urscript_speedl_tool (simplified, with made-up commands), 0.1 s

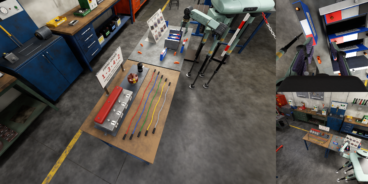R 482 775 1358, 0 100 0, -80 0 61, 46. Base. Camera 947, -6 82 57, 100 7 0

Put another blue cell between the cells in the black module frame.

speedl(in_tool([0.096, -0.112, 0.047, -0.04, 0.01, -0.63]), a=5)
rq_move(157)
set_base([0.000, 0.000, 0.00])
